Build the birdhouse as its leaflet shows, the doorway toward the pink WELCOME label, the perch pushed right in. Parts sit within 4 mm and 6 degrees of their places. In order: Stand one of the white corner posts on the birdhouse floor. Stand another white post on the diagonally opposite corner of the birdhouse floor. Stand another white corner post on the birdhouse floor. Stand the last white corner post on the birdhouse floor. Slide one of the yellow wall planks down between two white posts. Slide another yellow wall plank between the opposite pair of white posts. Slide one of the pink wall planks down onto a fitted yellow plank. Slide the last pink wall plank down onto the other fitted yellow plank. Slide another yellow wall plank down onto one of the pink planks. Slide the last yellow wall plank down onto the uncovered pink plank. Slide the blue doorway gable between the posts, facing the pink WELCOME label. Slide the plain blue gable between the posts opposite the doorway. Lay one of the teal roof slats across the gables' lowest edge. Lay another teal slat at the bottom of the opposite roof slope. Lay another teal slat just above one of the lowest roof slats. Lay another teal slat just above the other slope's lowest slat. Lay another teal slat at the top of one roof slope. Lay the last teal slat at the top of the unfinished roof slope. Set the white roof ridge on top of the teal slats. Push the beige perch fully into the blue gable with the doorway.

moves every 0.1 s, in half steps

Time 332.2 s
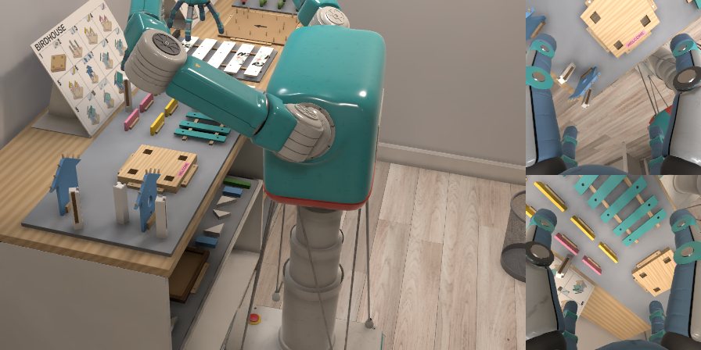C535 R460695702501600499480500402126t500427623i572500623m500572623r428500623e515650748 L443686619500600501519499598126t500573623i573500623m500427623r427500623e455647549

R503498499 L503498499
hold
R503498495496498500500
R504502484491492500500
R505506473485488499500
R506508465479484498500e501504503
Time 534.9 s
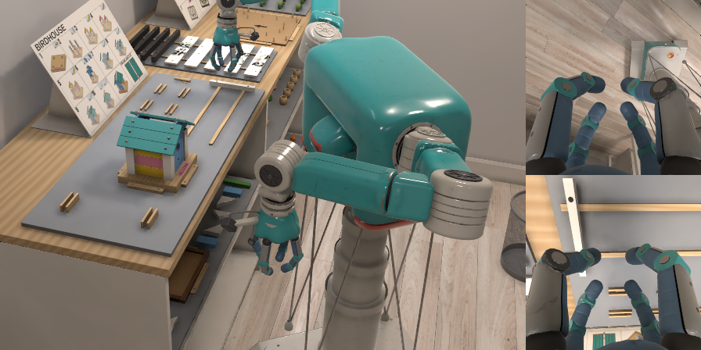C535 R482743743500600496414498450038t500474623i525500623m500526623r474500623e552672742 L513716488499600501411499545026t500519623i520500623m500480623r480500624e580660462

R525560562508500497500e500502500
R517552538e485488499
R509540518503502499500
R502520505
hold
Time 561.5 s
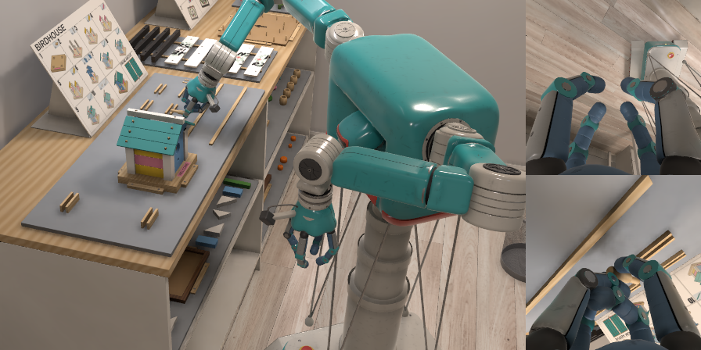C535 R455757693456589514415454524000t500512604i511500624m500485579r489500624e517672735 L529716494499600501411499545026t500519623i520500623m500480623r480500624e597660467

hold
hold
R506484492
R513470480
R527460455
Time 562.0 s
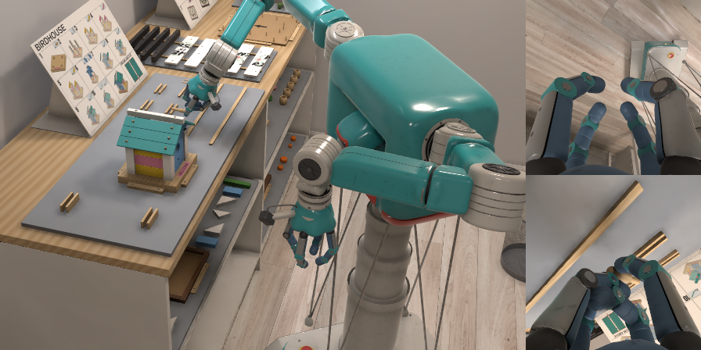C535 R457753690456588514415453524000t500512604i511500624m500485579r489500624e517671735 L529716494499600501411499545026t500519623i520500623m500480623r480500624e597660467

R541462433498500499500
R552472412
R558478395498500499500
R560486387498498499500e427500436
R557492383498498499500e417500415
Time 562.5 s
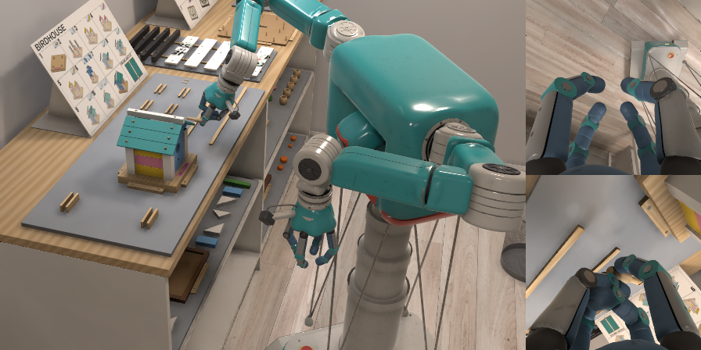C535 R471747663456589512414454524000t500512604i511500624m500484579r489500624e506671725 L529716494499600501411499545026t500519623i520500623m500480623r480500624e597660467

R553500381496500498500
R547504380
R534510380496500498500
R520516382e442524376
R487524406498498499500e463522405
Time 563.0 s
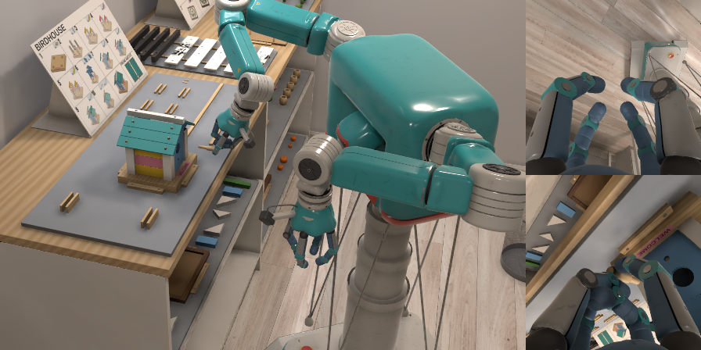C535 R479750632457590510414456525000t500512604i511500624m500485579r489500624e486676695 L529716493499600501411499545026t500519623i520500623m500480623r480500624e597660467

R456526437498498499500e482522444
R448522474e494518481
R459512497497500501500
R476502503
hold
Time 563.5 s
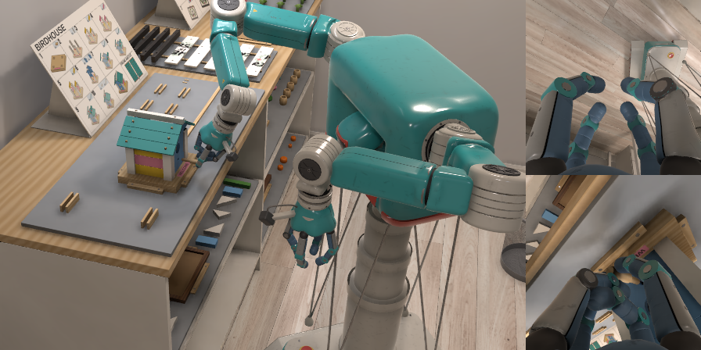C535 R469755627457590509414456526000t500512604i511500624m500485579r489500624e483679688 L529716494499600501411499545026t500519623i520500623m500480623r480500624e597661467

hold
hold
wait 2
R504496502
hold
hold
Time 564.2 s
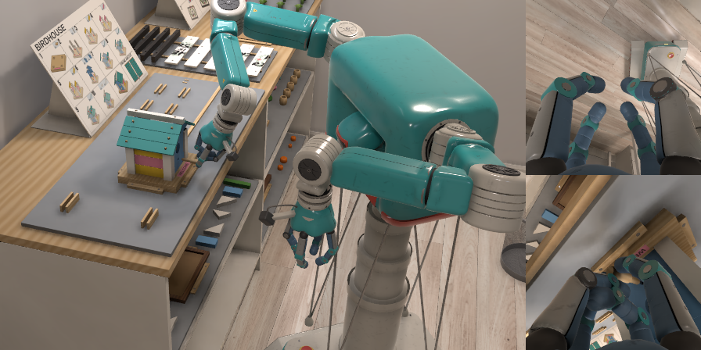C535 R469755627457590509414456526000t500512604i511500624m500484579r489500624e483679689 L529716494499600501411499545026t500519623i520500623m500480623r480500624e597661467

hold
hold
R496500500
R489502499501498503500
R488502501
R490498502
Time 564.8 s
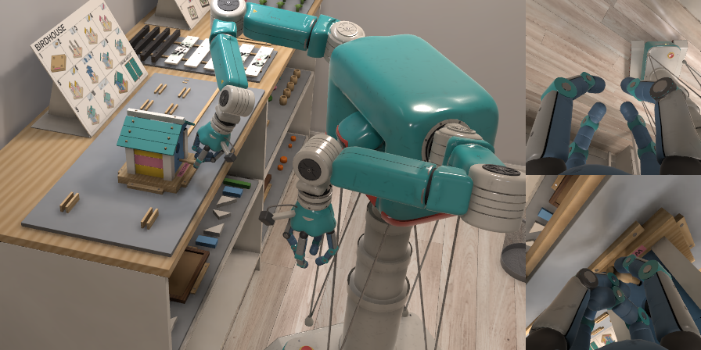C535 R468755627456589509414455525000t500512604i511500624m500485579r489500624e483680688 L529716494499600501411499545026t500519623i520500623m500480623r480500624e597661467

R492496503
R495496502
R497498501
hold
hold
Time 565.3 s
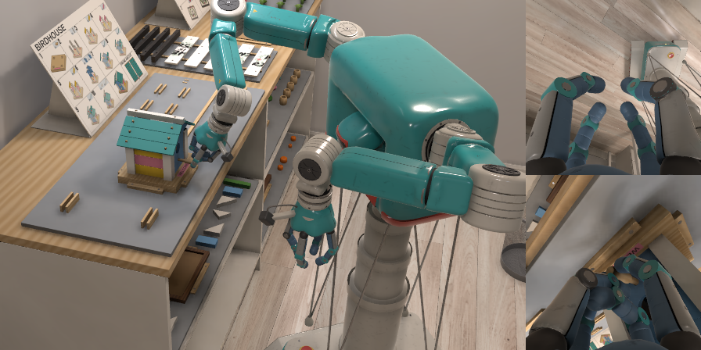C535 R466755627456589509414455525000t500512604i511500624m500484579r489500624e483680689 L529716494499600501411499545026t500519623i520500623m500480623r480500624e597661467

hold
hold
R496496503499498497500
R491494504497496496500
R487496507
R486498506
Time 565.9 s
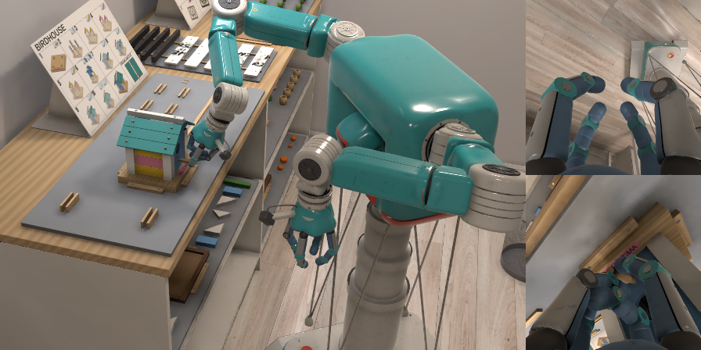C535 R464755628457590507413457524000t500512604i511500624m500485579r489500624e484679691 L529716494499600501411499545026t500519623i520500623m500480623r480500624e597661467

R485498503501500503500
R487498503
R492498503502500505500
R494498504501500507500
hold
